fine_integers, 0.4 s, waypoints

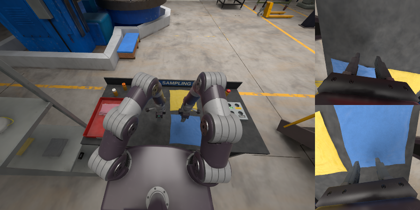R 424 -181 122, 1 0 -100, -100 1 -1, 46. L 421 6 119, 0 1 -100, 100 -1 0, 46. Base. Camera 16 1 879, 57 3 -82, 5 -100 0
42360,-18103,12162,-22042,22335,-91,4590,42093,637,11884,-22249,-22081,-15,4552,0,0,0

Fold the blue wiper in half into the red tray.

42301,-18114,12189,-22044,22339,-114,4590,42041,621,11917,-22261,-22091,-11,4552,-2673,-9594,15
